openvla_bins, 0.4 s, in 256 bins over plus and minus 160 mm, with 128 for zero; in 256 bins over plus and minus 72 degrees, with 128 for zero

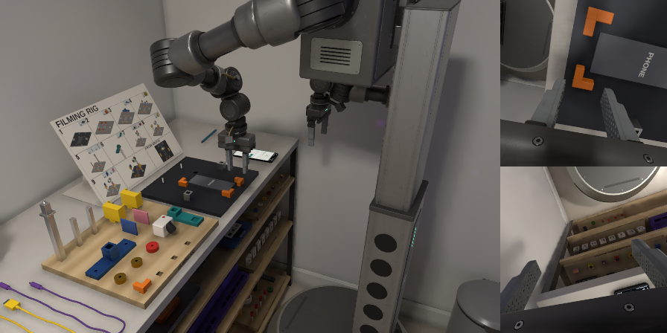R 246 -109 1460, 2 88 48, -51 42 -75, 110. L -40 4 1306, 2 88 47, -91 -18 38, 44. Base. Camera 703, -2 -88 -48

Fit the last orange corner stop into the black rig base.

128 128 128 128 128 128 255 99 154 71 128 128 128 121 128 128 128
